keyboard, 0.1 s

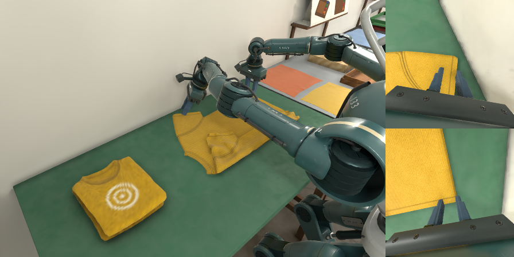R 261 604 1058, 0 100 0, -65 0 76, 28. L -41 600 897, -45 89 -3, -6 0 100, 30. Base. Camera 638, -1 62 79, 100 1 0

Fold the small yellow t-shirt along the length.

R> f3 L> f2
